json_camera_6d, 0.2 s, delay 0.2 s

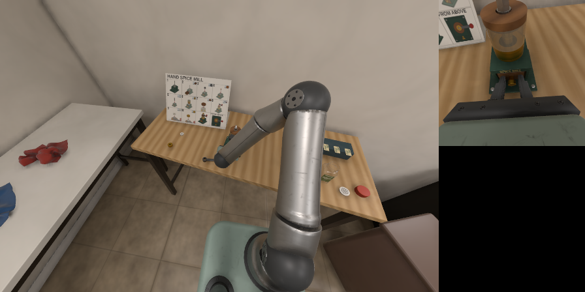R 69 18 829, 24 -17 96, 95 24 -20, 27. Base. Head 9 51. Camera 696, 0 -63 -78
{"arm": {"position": [0.069, 0.018, 0.829], "rotation": [0.198, -0.956, -0.217, 0.950, 0.242, -0.199], "gripper": 0.027}, "base": [0.000, 0.000, 0.000], "head": [0.152, 0.896]}

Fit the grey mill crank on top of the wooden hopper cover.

{"arm": {"position": [0.043, 0.030, 0.783], "rotation": [0.159, -0.967, -0.196, 0.969, 0.192, -0.157], "gripper": 0.027}, "base": [0.000, 0.000, 0.000], "head": [0.152, 0.895]}
